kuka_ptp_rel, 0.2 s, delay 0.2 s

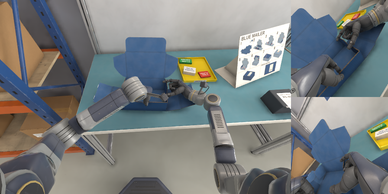R joints 38 25 -36 71 90 -56 1, 580 -106 986, 3 97 -23, 100 -3 0, 58, tips 15 -2 124, 16 97 125, 7 44 74, -10 40 66, -21 39 60. L joints 17 48 -69 97 23 -86 44, 492 -4 971, -5 1 -100, -96 27 5, 0, tips 16 -41 124, 17 -53 125, 6 -45 63, -10 -43 56, -22 -42 51. Torso joints 654. Base. Head 0 52. Camera 108 0 1508, 62 0 -79, 0 -100 0

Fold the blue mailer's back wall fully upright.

R: PTP_REL {A1 0.25, A2 -1.21, A3 0.28, A4 -0.26, A5 0.26, A6 -0.05, A7 -1.43}
R: GRIP(55.7)
L: PTP_REL {A1 -0.04, A2 0.04, A3 0.04, A4 -0.14, A5 0.06, A6 0.07, A7 -0.05}
